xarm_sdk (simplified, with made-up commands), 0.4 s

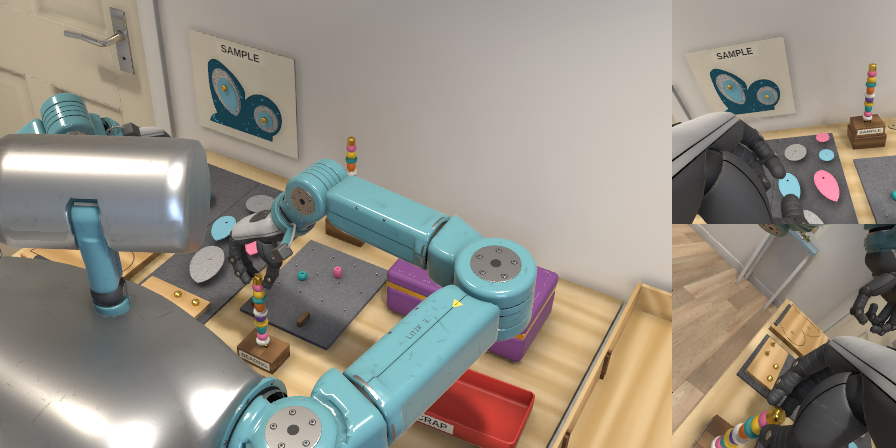R 427 58 175, 0 0 -100, 6 100 0, 17, tips 15 31 124, 24 63 125, 6 64 126. L 512 281 220, 18 -47 -87, -94 -35 0, 10, tips 18 -29 106, 18 -65 108, 6 -44 74. Base. Camera -341 -551 1026, 68 41 -61, 52 -85 0
right.set_servo_cartesian([426.7, 57.8, 174.9, 179.9, -0.1, 176.6])
right.set_gripper_position(155)
right.move_thumb(14.5, 31.1, 123.8)
right.move_index(24.2, 63.4, 124.9)
right.move_middle(6.3, 63.7, 125.6)
left.set_servo_cartesian([512.1, 280.8, 220.2, -179.9, -30.0, -69.6])
left.set_gripper_position(90)
left.move_thumb(17.9, -29.1, 106.3)
left.move_index(17.9, -64.8, 107.5)
left.move_middle(6.4, -43.6, 73.8)
base.move(0.0, 0.0, 0.0)

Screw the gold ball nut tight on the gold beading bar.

right.set_servo_cartesian([428.6, 58.6, 174.1, 180.2, 0.0, 222.4])
right.move_thumb(14.7, 31.6, 123.9)
right.move_index(24.2, 63.5, 124.9)
right.move_middle(6.3, 63.6, 125.7)
left.set_servo_cartesian([512.3, 281.2, 219.9, -180.0, -30.0, -69.6])
left.move_thumb(17.8, -28.6, 106.7)
left.move_index(17.9, -64.8, 107.4)
left.move_middle(6.4, -43.6, 74.0)
